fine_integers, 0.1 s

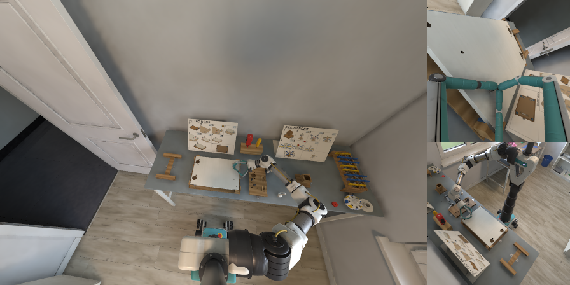R 546 -113 919, 5 86 -51, 88 20 43, 3, tips 0 -9 167, 5 3 167, -8 6 168. Base. Camera 49 -6 1984, 57 4 -82, 6 -100 -1
54614,-11271,91856,-12540,-20268,-11935,338,0,-905,16746,464,280,16717,-794,576,16767,0,0,0

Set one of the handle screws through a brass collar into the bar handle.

54733,-11840,91483,-13034,-21100,-10975,73,0,-837,16674,359,277,16694,-614,290,16651,-1,-24,-1
